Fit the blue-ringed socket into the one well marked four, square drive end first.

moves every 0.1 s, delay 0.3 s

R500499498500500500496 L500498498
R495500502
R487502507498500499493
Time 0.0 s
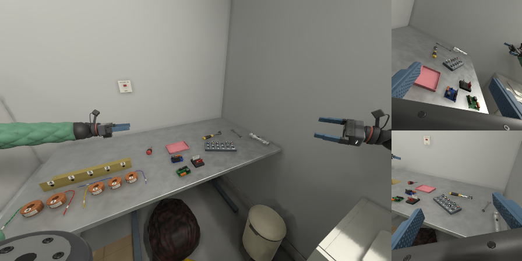C526 R634563388427507568563468571110e671622241 L409576418591507541542476412110e317532282

R477505515496500499500
R467508521495500498492
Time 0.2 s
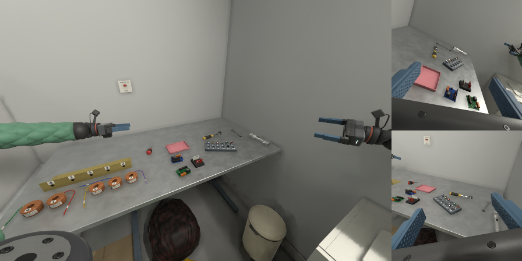C526 R633563388427507568563468571106e671622241 L409576418591507541542476412110e317532282

R460511526495500498500
R458511527494501497492
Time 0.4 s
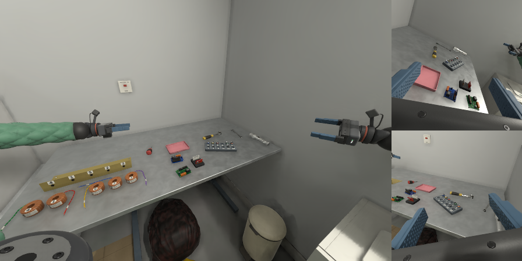C526 R629565391427510568563470572099e671621244 L409576418591507541542476412110e317532282

R457511527493501497500
R457511527494501497492
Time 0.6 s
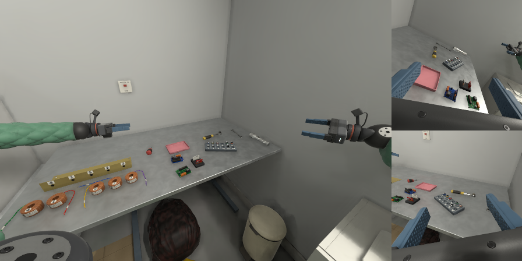C526 R620567397427513567562471573091e669620250 L409576418591507541542476412110e317532282

R457513528494500498500e487490535
R456513528494500498492e486489536
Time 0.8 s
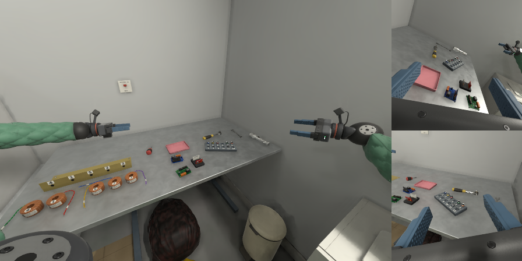C526 R612570403428518567562474574083e668618255 L409576418591507541542476412110e317532282

R457513527493501497500e484490536
R456513527493501497491e481491538
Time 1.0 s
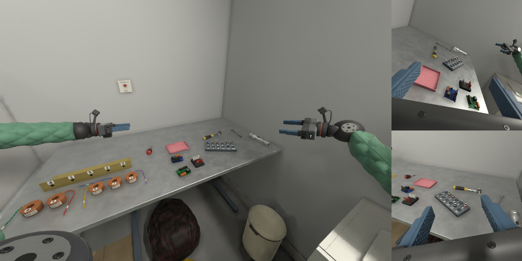C526 R602573409428522566562476575075e665616262 L409576418591507541542476412110e317532282

R456514528494501497500e479491538
R458514527494501497492
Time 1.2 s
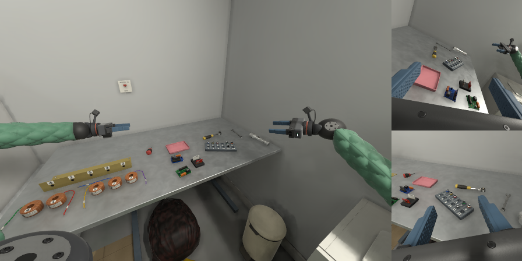C526 R596575414429525565561478576067e664615265 L409576418591507541542476412110e317531281

R458515527494500497500
R457516527493500497492
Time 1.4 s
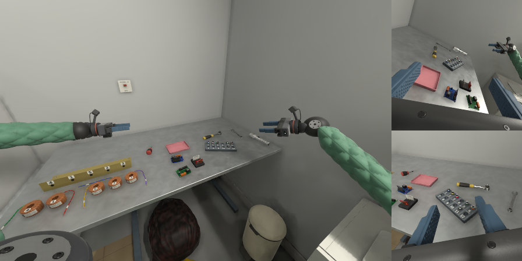C526 R587578420430530564561480576058e661613272 L409576418591507541542476412110e317531281

R457518528493501498500
R458517527494501498492
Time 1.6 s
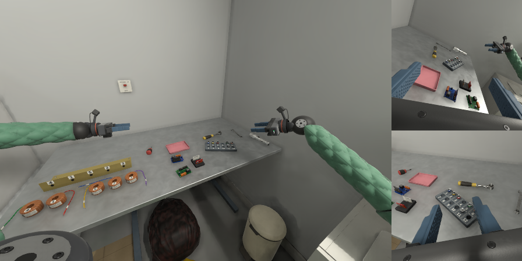C526 R576582427431535563561483577050e655610283 L409576417591507541542476412110e317531281

R458519526494501497500e468491536
R458519526494501497492e467489536
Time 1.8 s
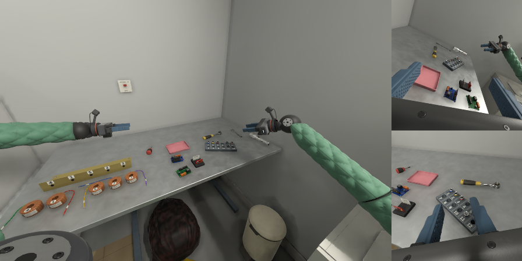C526 R567586433431540561561486578042e649609290 L409576417591507541542476412110e318531281

R459520526494501497500e464491535
R460522526494500497500e461494534
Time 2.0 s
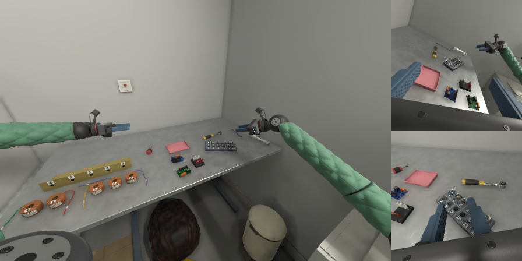C526 R558591439432543559561488578034e643607296 L409576417591507541542476412110e318531281

R461524525493500497500e459493533
R463527524493501497500
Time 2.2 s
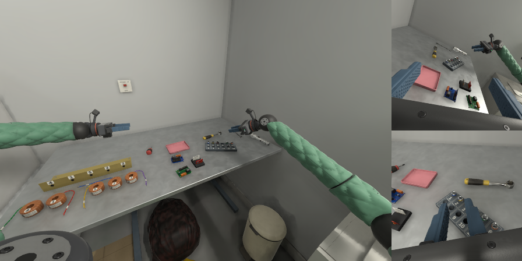C526 R552594443433546558561490579026e640606300 L409576417591507541542476412110e318531281

R465528523494501497500
R467530521495501498500
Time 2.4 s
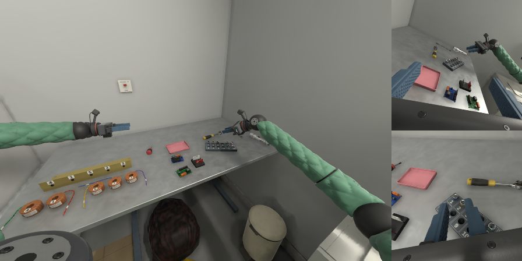C526 R543599449434550555561493579026e633604306 L409576417591507541542476412110e318531281

R472530517495501498500
R480526513496501498500
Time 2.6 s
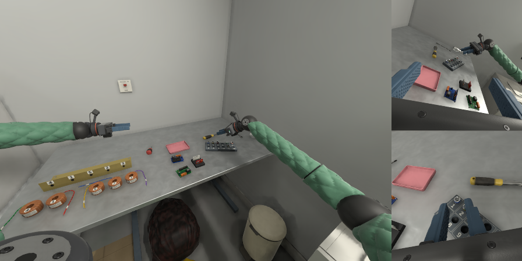C526 R536605454435555553561496579026e626604312 L410576417591507541542476412110e318531280

R489518508497501498500
R495511503498500499500e484499507
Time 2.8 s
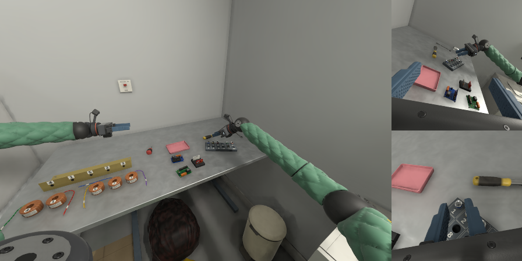C526 R529612459436557551561498579026e618604316 L410576417591507541542476412110e318531280

R498504500e489498506
R501500499
